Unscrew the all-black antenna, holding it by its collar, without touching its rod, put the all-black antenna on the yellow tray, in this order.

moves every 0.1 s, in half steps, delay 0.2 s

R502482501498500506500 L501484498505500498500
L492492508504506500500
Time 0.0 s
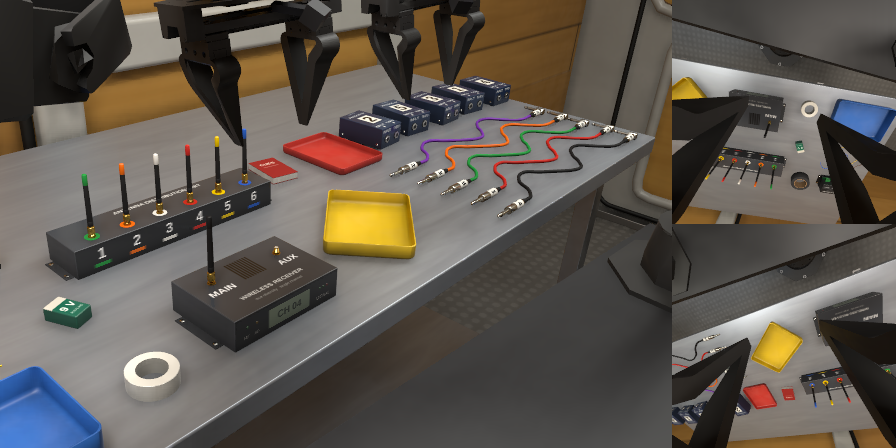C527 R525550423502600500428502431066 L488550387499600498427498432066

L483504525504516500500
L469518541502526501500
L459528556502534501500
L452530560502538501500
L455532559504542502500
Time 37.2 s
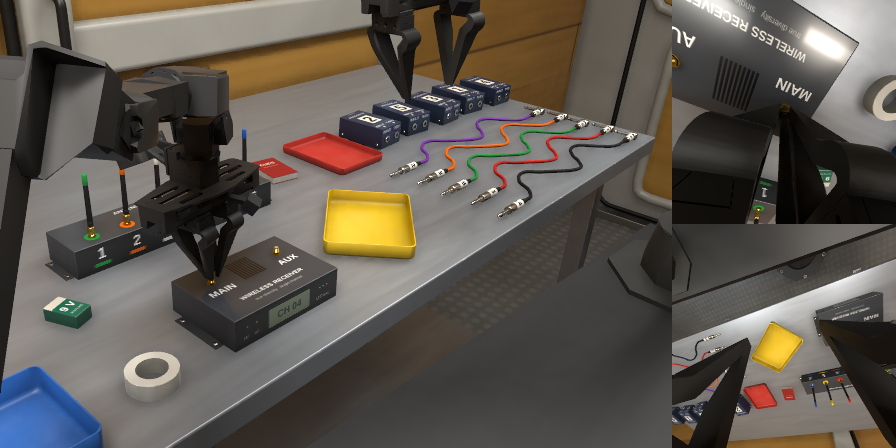C527 R525550423502600501428502431066 L470603414492600497453494412009

L508482501514356502500
L508482501514358502500
L507482503514358502500
L507482503516358503500
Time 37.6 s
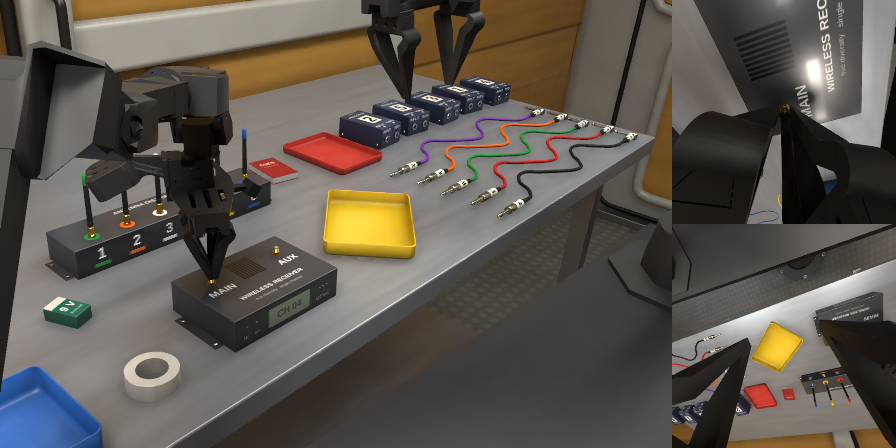C527 R525550423502600501428502431066 L470603413492600497524499403009

L507482503514382502500
L507482505510426502500
hold
hold
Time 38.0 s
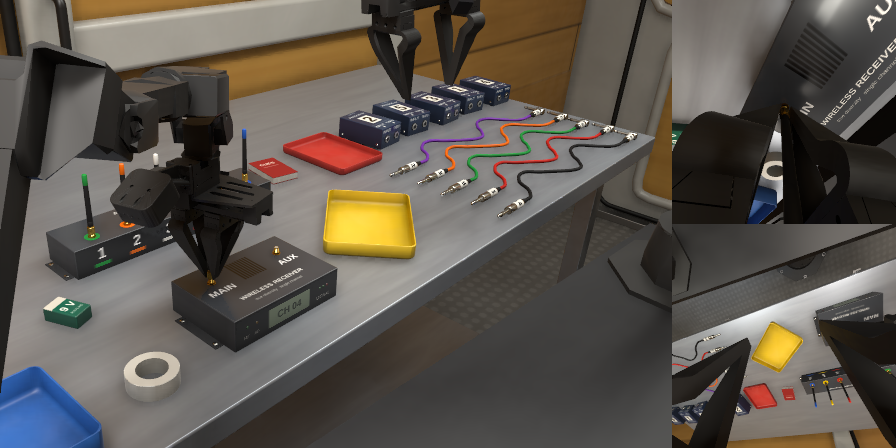C527 R525550423502600501428502431066 L470603413492600496591506460009

L505482504504498500532
hold
hold
hold
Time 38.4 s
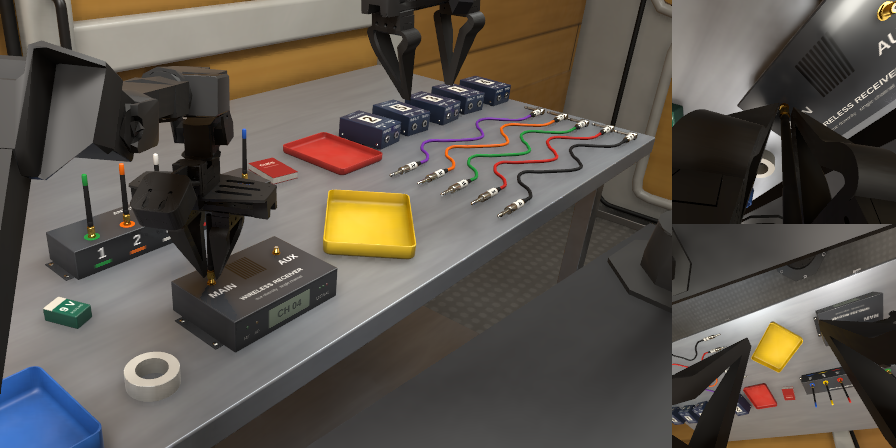C527 R525550423502600501428502431066 L470603413492600496596506473014

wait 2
R486496487502498510500 L499456497507500499526
R466510472507498514500 L493428486509502499500
R442530453513496521500 L489394465
R423544436517496527500 L485364444
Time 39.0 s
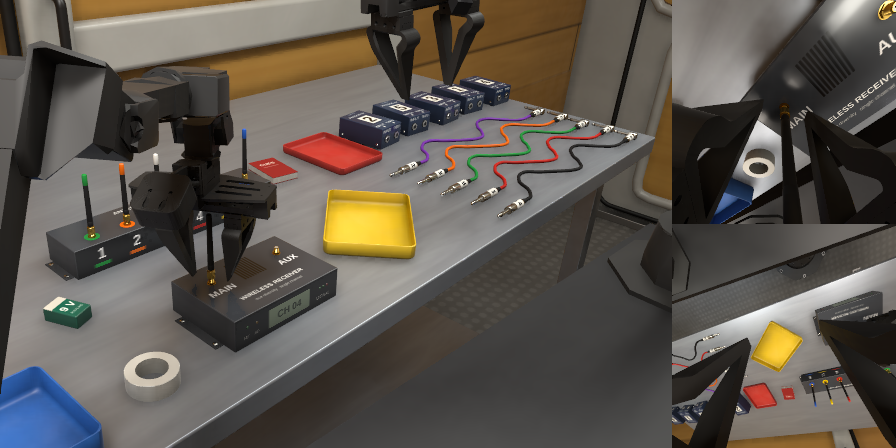C527 R525550423502600501428502431066 L470603413492600496596506473041

R410550431521496533500 L486358422
R404552430524496536500 L486362407507500499500
R399552435525496537500 L486372396
R397552441527494540500 L488382386
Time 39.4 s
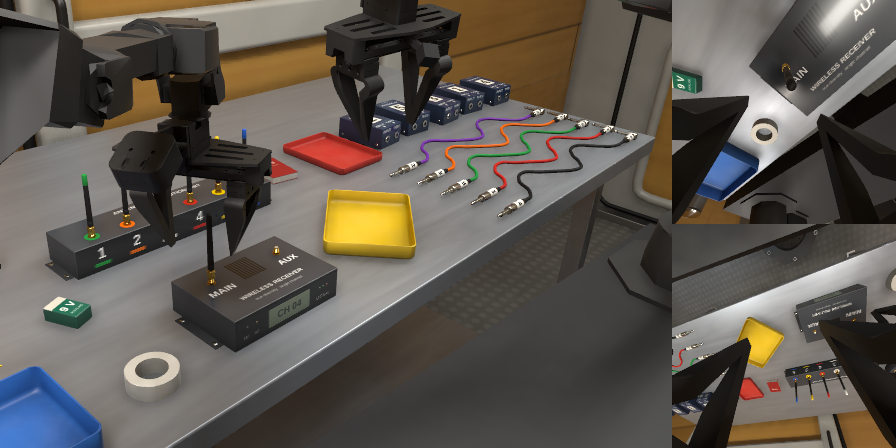C527 R513560414490599511429501430066 L469587404492600497596507472066

R399552446526494541500 L489390378
R402550454528494542500 L492402377505502498500
R408548461528494542500 L495418389
R414546467529494543500 L499436410
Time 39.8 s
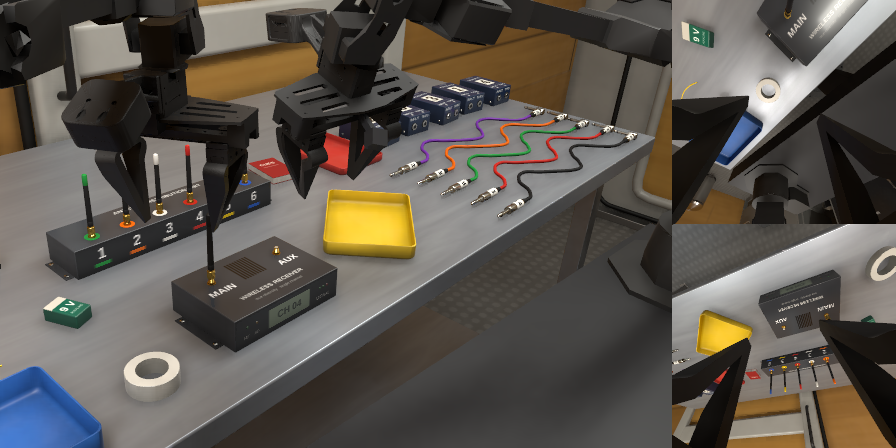C527 R498572405473593525431499428066 L467572387492600497596507472066

R421546477528494540500 L502456440
R428546485528494540500
R435544494529494539500
R443540502530494537500 L505484493504502500500
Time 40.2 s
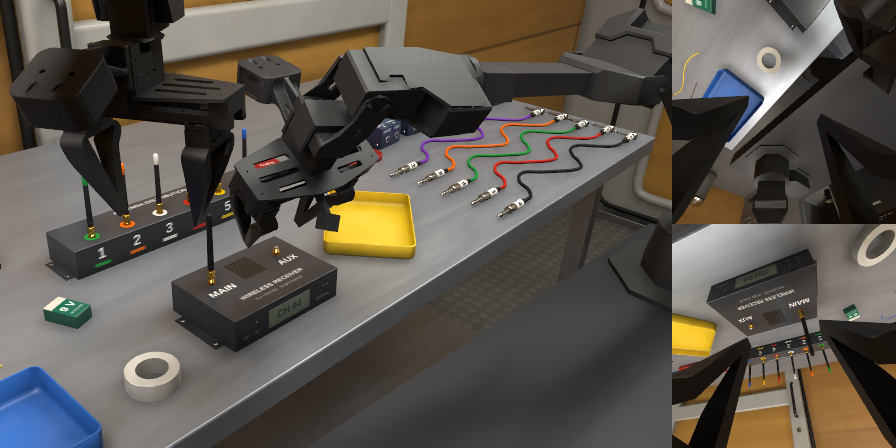C527 R486583401455581539433498426066 L466564374492600498596507472066

R453532508527494533500
R462522512522494529500
R473510512517496522500 L504484495
R483500510511496515500
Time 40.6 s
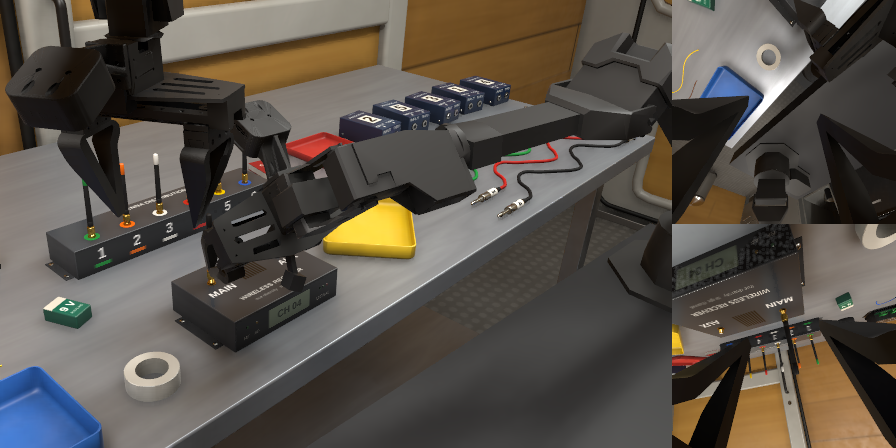C527 R477592402441565548435497424066 L466564373492600497596507472066

hold
hold
hold
hold
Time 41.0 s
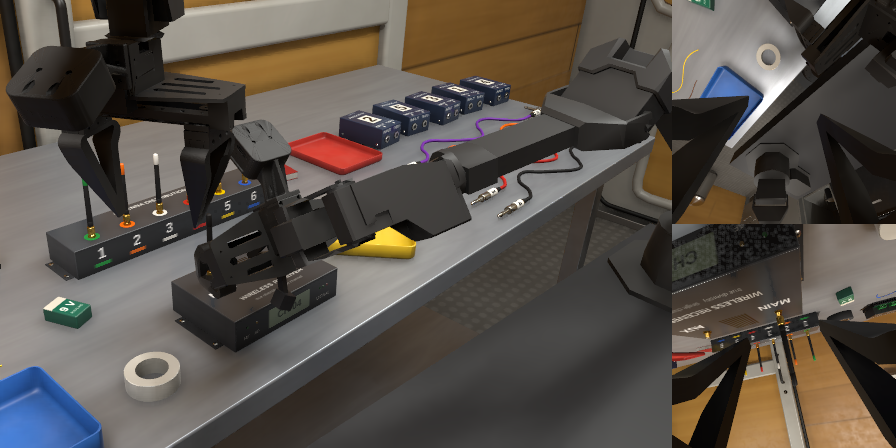C527 R475595403436558551436498423066 L466564373492600497596507472066

R482488516503502508480
R470496529504502511500
R463502536505502513500
R462494538
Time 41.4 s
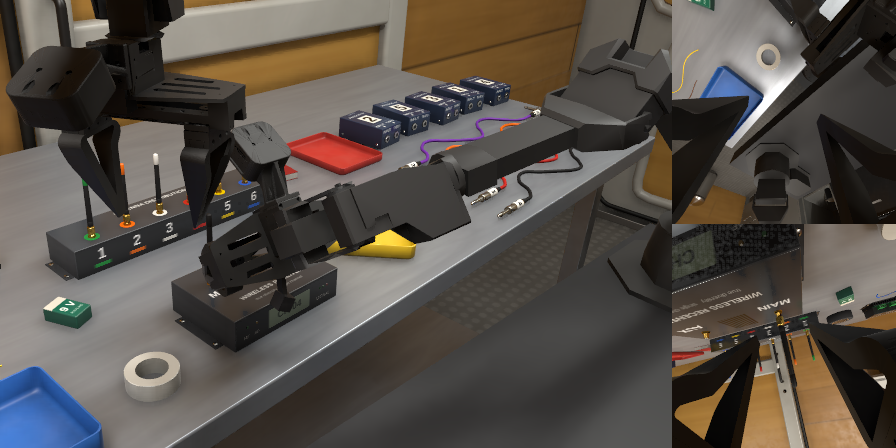C527 R475595403436557551437498423048 L466564373492600497596507472066

R470486529502502512500
R480480516501502509479
hold
hold
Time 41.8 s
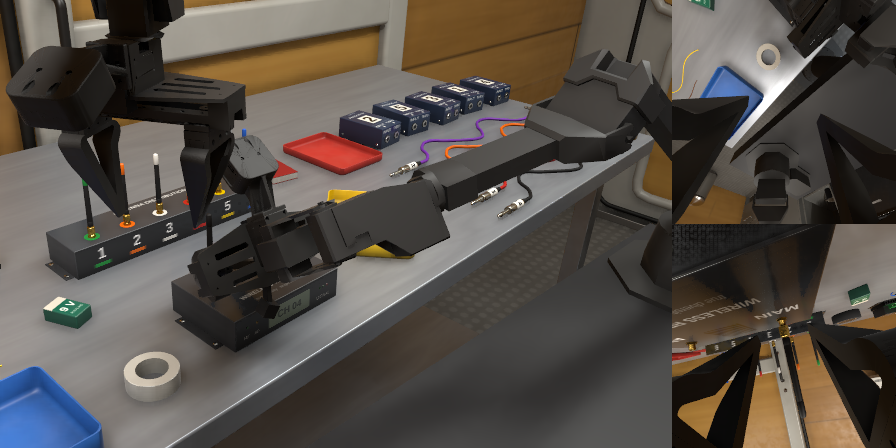C527 R471599408435554553436499423046 L466564373492600497596507472066

R490470498
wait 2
R492466492497498507500
R494462489495498507483
hold
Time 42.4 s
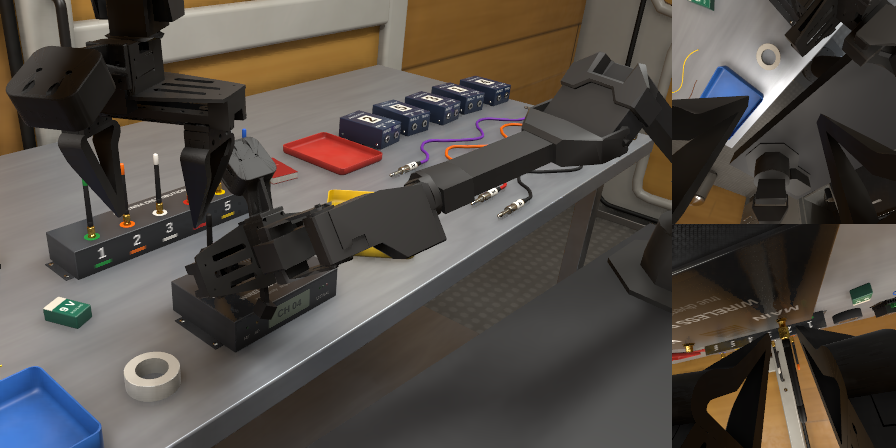C527 R470600409435554554436499423025 L466564373492600497596507472066

hold
R495460491
R495460491497496507500
R496456494497488507497
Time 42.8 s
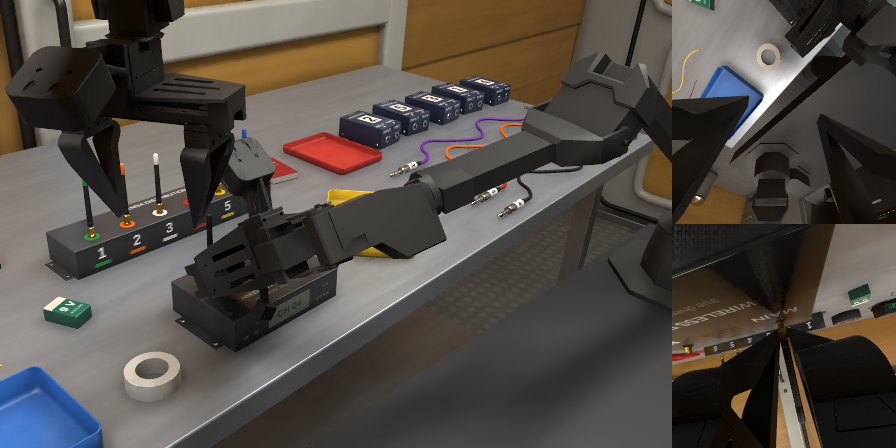C527 R470600409435554553436499423008 L466564373492600497596507472066

R497450497497478507507
R498450495497464507500
R500450496497456507500
R501450494499452508500
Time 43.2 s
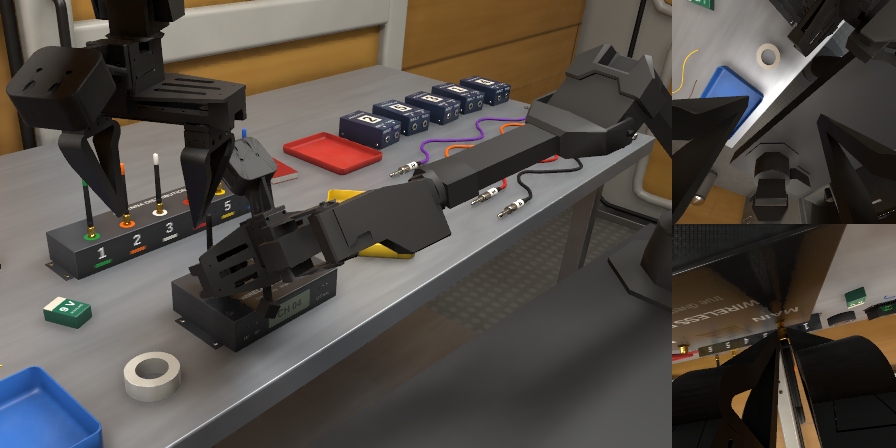C527 R470600408432554549441499419008 L466564373492600497596507472066

R502452494499450508500
R502452494499448508500
R502452496499448506500
R503450497499448506500
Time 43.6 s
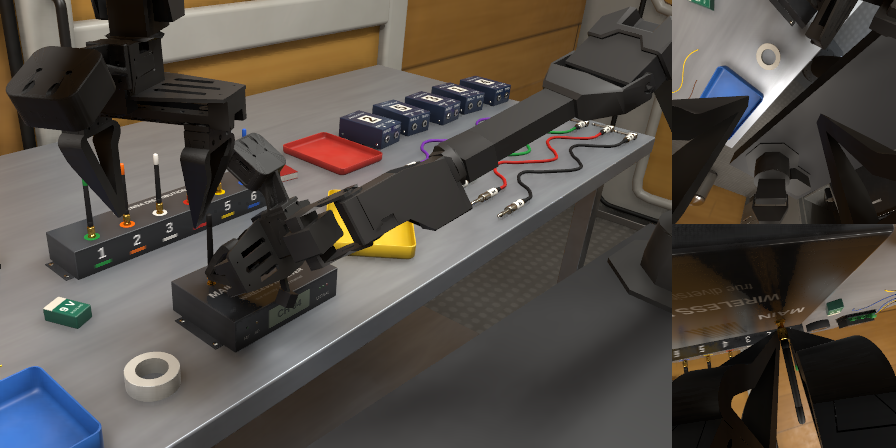C527 R471600408422555531463499407008 L466564373492600497596507472066

R504452495499448506500
R504452495499450508500
R506452496501450509500
R505450498501454509500
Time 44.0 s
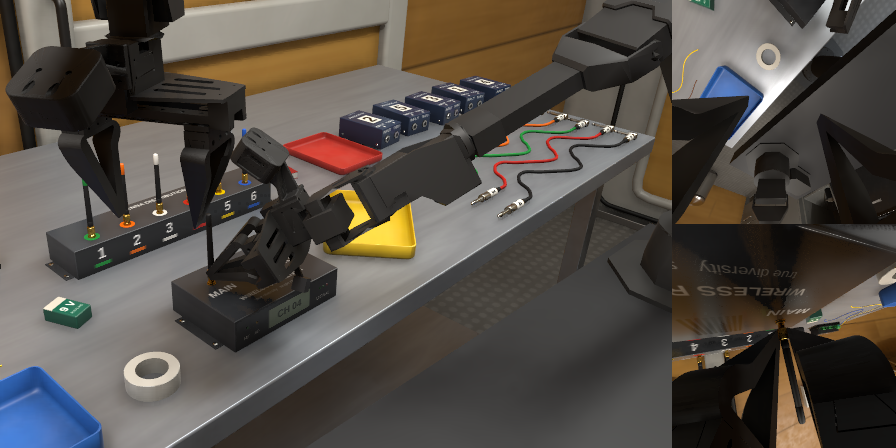C527 R472600407417555508490500400008 L466564373492600497596507472066

R503446497500458511500
R498434495497472512500
R495422491494484513500
R492422492
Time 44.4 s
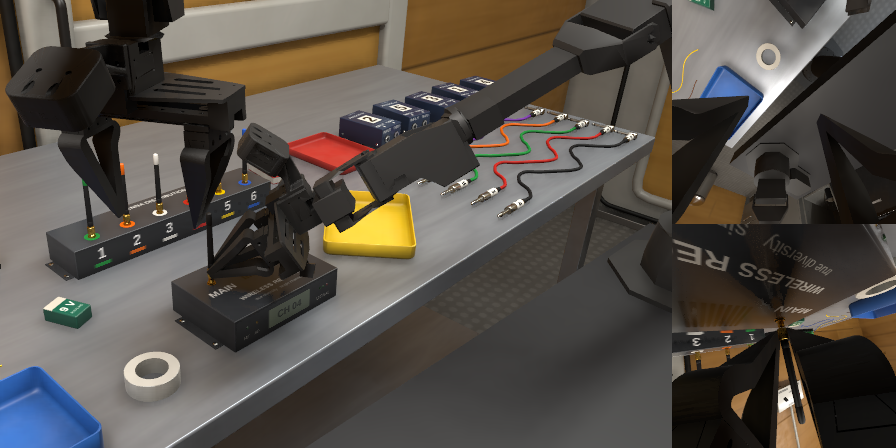C527 R472599407417554488515502401008 L466564373492600497596507472066

R494430493495498511500
R493436497
hold
hold
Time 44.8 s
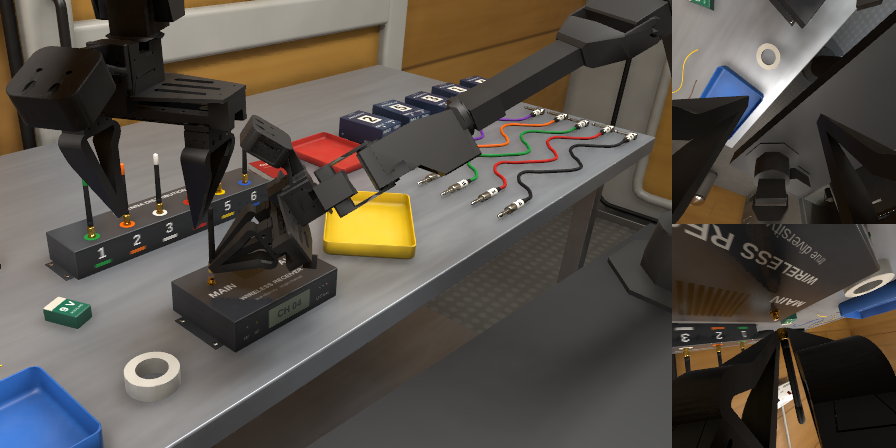C527 R472596406417553484520501402008 L466564373492600497596507472066

R492428499
R490416502497500512500
R489408511500502511500
R488402519502504505500
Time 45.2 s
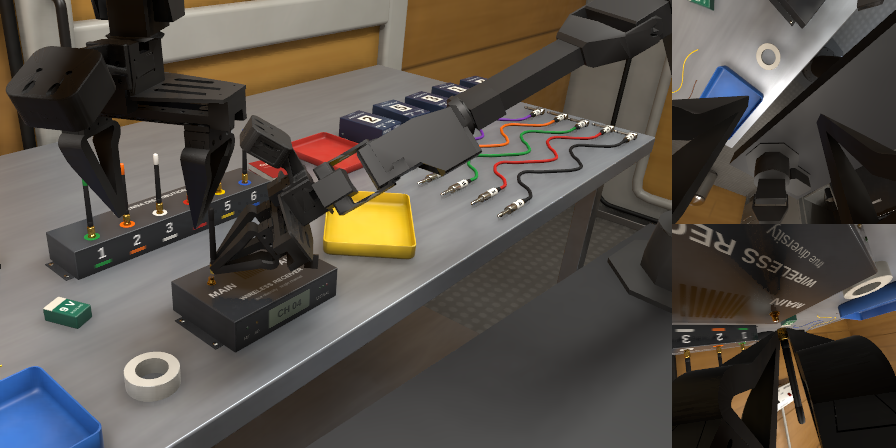C527 R473596406417553484520502402008 L466564373492600497596507472066

R491400531503506497500
R498400540505506489500
R510402548505504483500
R520406554508502477500
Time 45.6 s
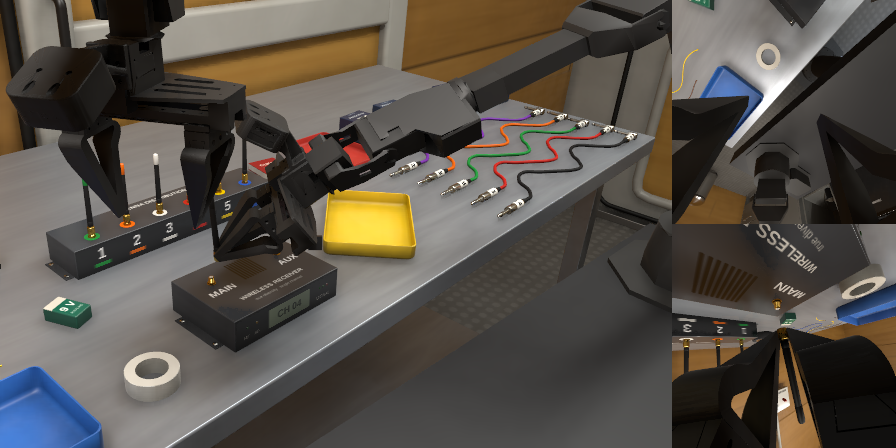C527 R473591409419557487521508403008 L466564373492600497596507472066

R531412559509500473500
R539418567512498472500
R545424572512496472500
R550428580514494473500
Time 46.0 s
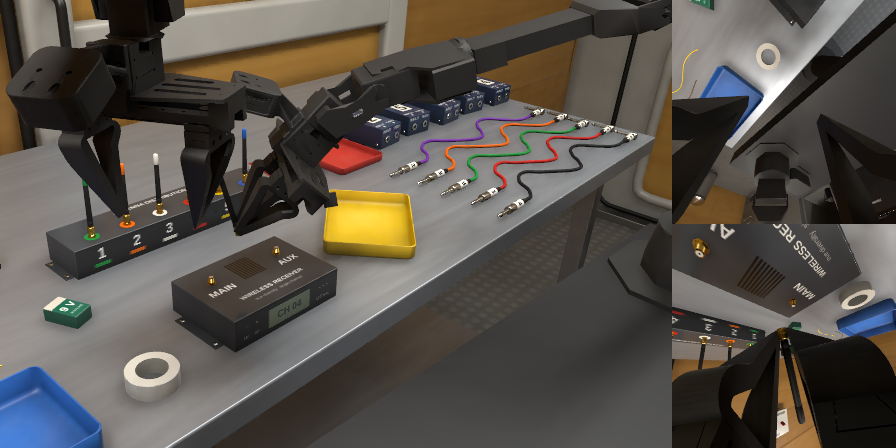C527 R477586417431572492523511403008 L466564373492600497596507472066

R555434585514494471500
R558440588514494471500
R562448590517496470500
R565458591517494470500
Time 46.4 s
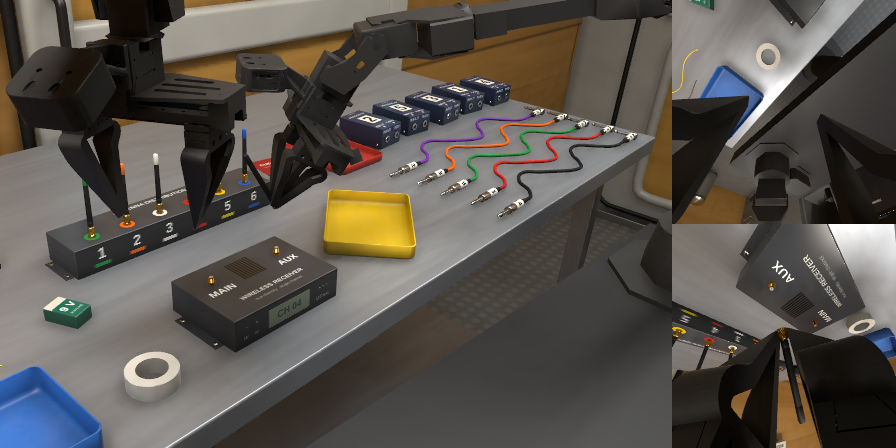C527 R485584427446584495529514405008 L466564373492600497596507472066

R567468592518494468500
R568478595518492468500
R568490595519492467500
R567498592518492464500
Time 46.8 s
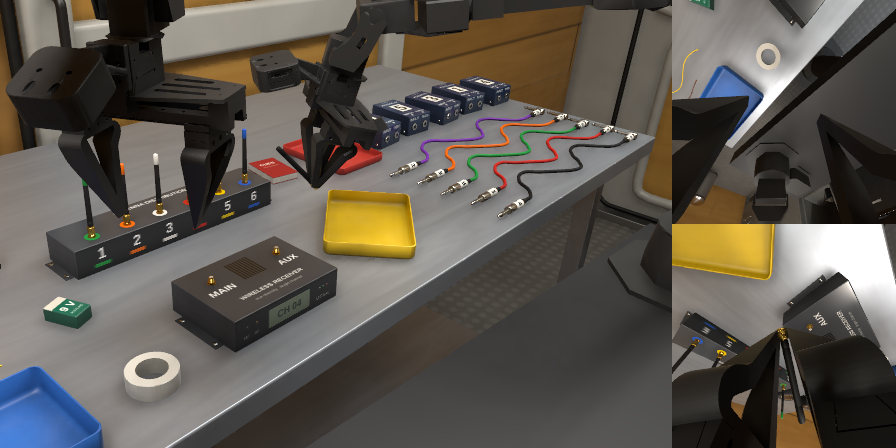C527 R498585442470595503537515408008 L466564373492600497596507472066

R568508586518492462500
R567518583517492461500
R563528577517490461500
R558532573517490460500
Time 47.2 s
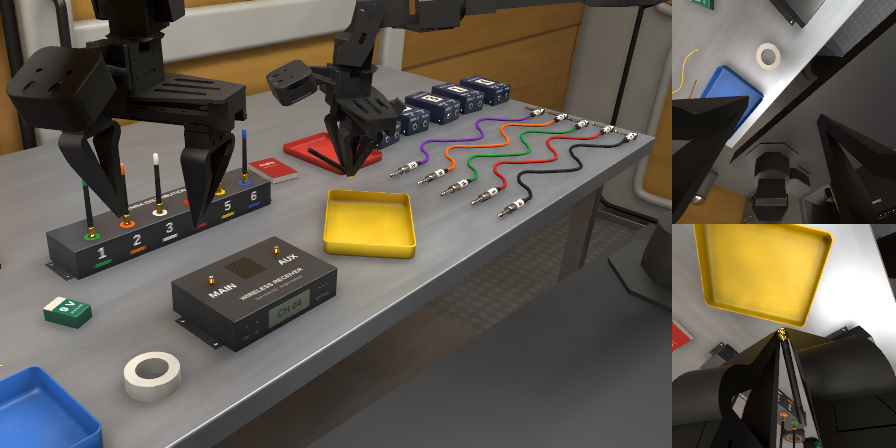C527 R509587456490599511545514412008 L466564373492600497596507472066

R551532568518490462500
R544534560518490462500
R532536548518490464500
R523538538518488464500
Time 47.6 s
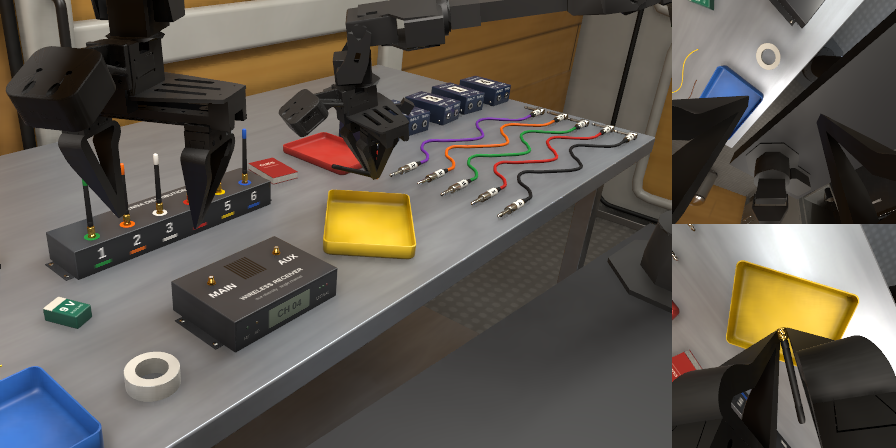C527 R518594466511597520553511416008 L466564373492600497596507472066

R511532524515490470500
R504526515515490476500
R498516506511492485500
R494508499508492491500
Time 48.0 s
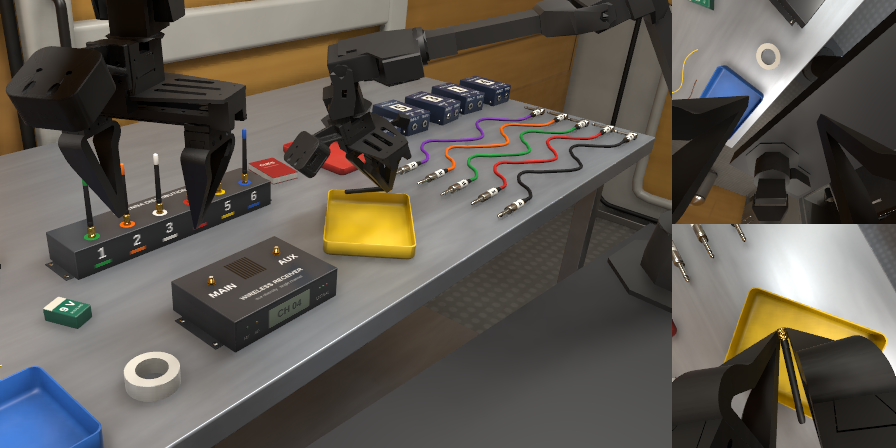C527 R523602472530591529559506419008 L466564373492600497596507472066

hold
hold
hold
hold
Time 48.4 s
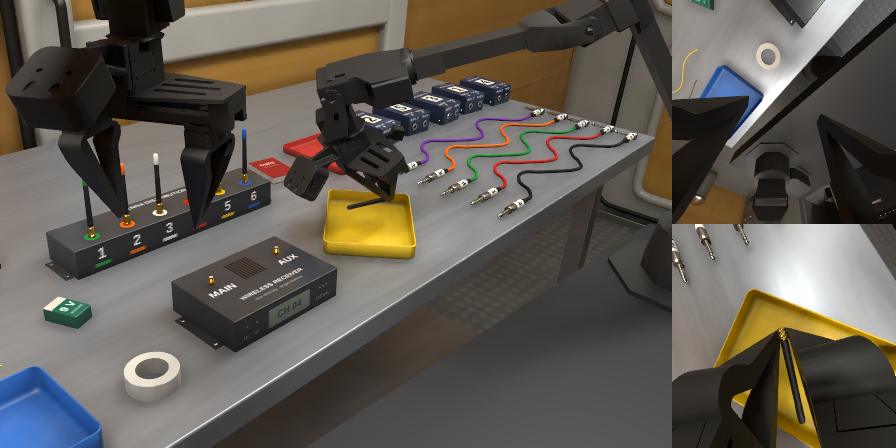C527 R524606472536587533561504421008 L466564373492600497596507472066

R494508499502498501500
R498528499503498497500
R498540499506500496500
R499540497
R499528497505500498500
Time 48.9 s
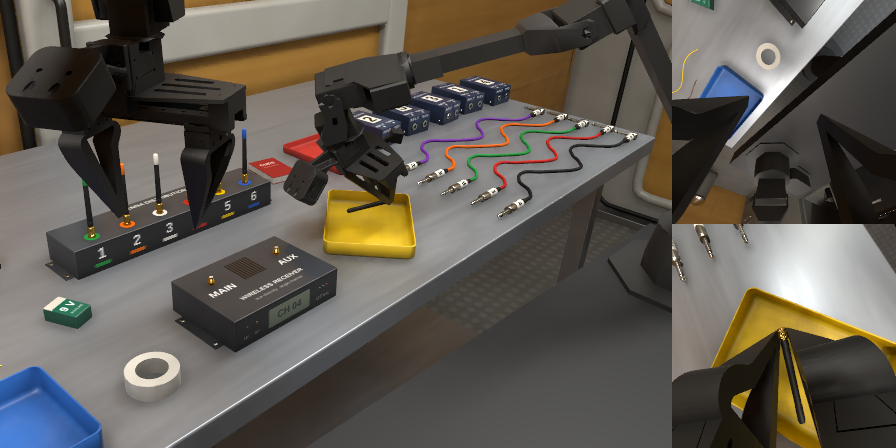C527 R524608473537587534562504421008 L466564373492600497596507472066

R499516497
hold
hold
R498506499
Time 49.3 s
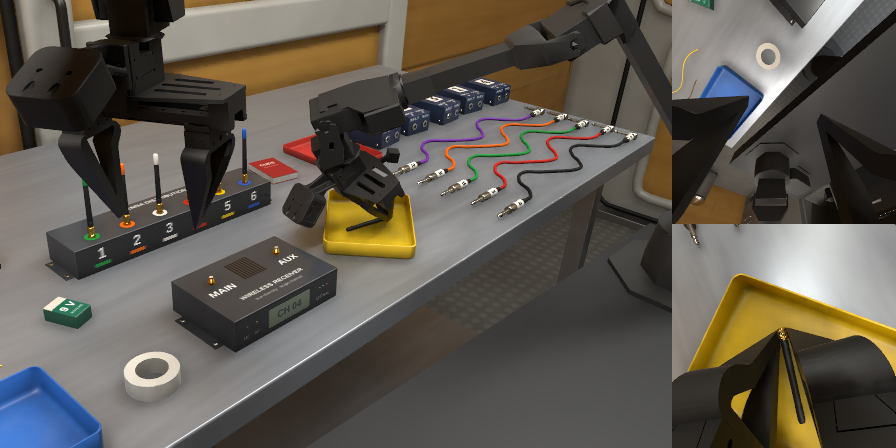C527 R524614472540585535562504421008 L466564373492600497596507472066

R499510502
R499512502
R499512502499502502500
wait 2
R491496501499502506500
